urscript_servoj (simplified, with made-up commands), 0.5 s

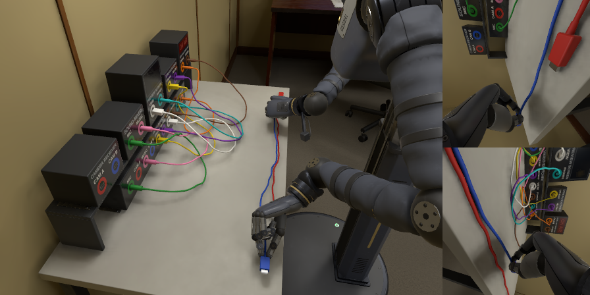R joints -14 25 -61 113 -59 -98 42, 263 -200 35, 11 -74 -66, 99 9 5, 0, tips 14 37 126, 16 53 126, 7 44 67, -10 42 60, -21 41 54. L joints -21 55 -50 120 -43 -91 60, 249 390 39, 1 76 -65, -100 -3 -5, 0, tips 14 -38 125, 16 -55 126, 6 -44 67, -10 -42 60, -21 -40 54. Torso joints 800. Base. Camera 266 829 673, 15 -78 -61, -98 -18 0
right: servoj([-0.2384, 0.4448, -1.0733, 1.9678, -1.0344, -1.7107, 0.7330])
right: rq_move(255)
right: set_thumb([0.014, 0.037, 0.126])
right: set_index([0.016, 0.053, 0.126])
right: set_middle([0.007, 0.044, 0.067])
right: set_ring([-0.010, 0.042, 0.060])
right: set_little([-0.021, 0.041, 0.054])
left: servoj([-0.3681, 0.9535, -0.8741, 2.0921, -0.7437, -1.5840, 1.0542])
left: rq_move(255)
left: set_thumb([0.014, -0.038, 0.125])
left: set_index([0.016, -0.055, 0.126])
left: set_middle([0.006, -0.044, 0.067])
left: set_ring([-0.010, -0.042, 0.060])
left: set_little([-0.021, -0.040, 0.054])
set_torso([0.800])
set_base([0.000, 0.000, 0.0000])

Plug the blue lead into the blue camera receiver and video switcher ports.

right: servoj([-0.2204, 0.4273, -1.0598, 1.8877, -1.0168, -1.6658, 0.7731])
right: set_thumb([0.015, 0.046, 0.123])
right: set_index([0.018, 0.045, 0.124])
right: set_middle([0.007, 0.044, 0.066])
right: set_little([-0.021, 0.041, 0.053])
left: set_thumb([0.015, -0.045, 0.123])
left: set_index([0.017, -0.047, 0.123])
left: set_ring([-0.010, -0.041, 0.059])
set_base([0.000, 0.000, 0.0004])
